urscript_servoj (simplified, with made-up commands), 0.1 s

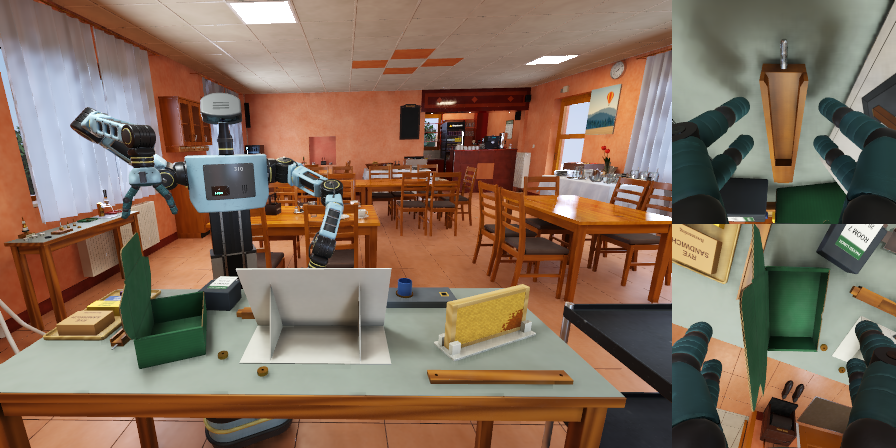R joints -13 133 26 116 -49 78 127, 396 -262 400, 0 0 -100, 0 100 0, 112, tips 19 -66 131, 19 66 131, -19 66 131, -19 -66 131. L joints 71 36 -101 67 -74 62 0, 506 177 49, -14 -32 -94, 92 -40 0, 55, tips 19 36 131, 19 -35 131, -19 -35 131, -19 35 131. Torso joints 810. Base. Camera 1515 -111 590, -90 37 -24, 38 92 -2
right: servoj([-0.2310, 2.3190, 0.4559, 2.0332, -0.8583, 1.3694, 2.2243])
right: rq_move(0)
right: set_thumb([0.019, -0.066, 0.131])
right: set_index([0.019, 0.066, 0.131])
right: set_middle([-0.019, 0.066, 0.131])
right: set_ring([-0.019, -0.066, 0.131])
left: servoj([1.2354, 0.6262, -1.7620, 1.1649, -1.2880, 1.0760, 0.0010])
left: rq_move(130)
left: set_thumb([0.019, 0.036, 0.131])
left: set_index([0.019, -0.035, 0.131])
left: set_middle([-0.019, -0.035, 0.131])
left: set_ring([-0.019, 0.035, 0.131])
set_torso([0.810])
set_base([0.000, 0.000, 0.0000])

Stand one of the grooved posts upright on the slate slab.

left: servoj([1.1807, 0.5811, -1.7609, 1.0824, -1.2852, 1.0404, -0.0381])
left: rq_move(129)
left: set_index([0.019, -0.036, 0.131])
left: set_middle([-0.019, -0.036, 0.131])
left: set_ring([-0.019, 0.036, 0.131])
